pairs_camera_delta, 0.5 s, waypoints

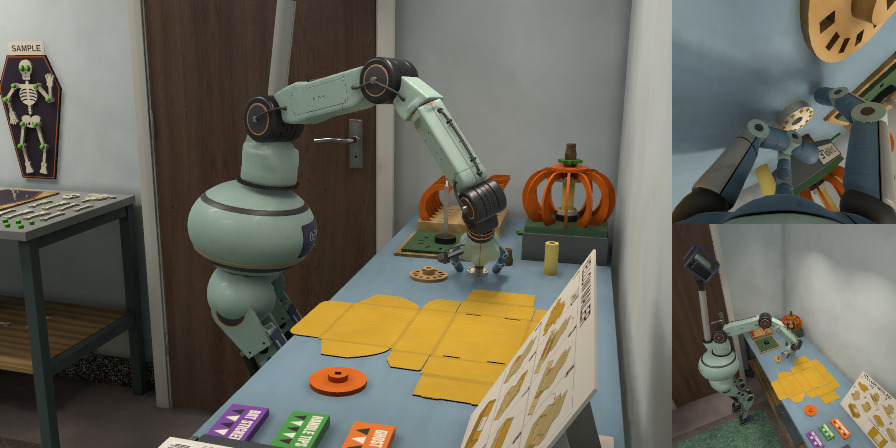R 326 119 1711, 10 66 74, 13 -75 65, 65, tips 0 28 102, 41 23 147, -40 23 147. Base. Camera 1307, -1 -97 -24

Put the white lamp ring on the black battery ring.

position x=+0 y=+0 z=+0 grip=-30 index index_x=-19 index_y=-10 index_z=+2 middle middle_x=+19 middle_y=-11 middle_z=+1 | base forward=-1 left=-1 turn_left=+0.0
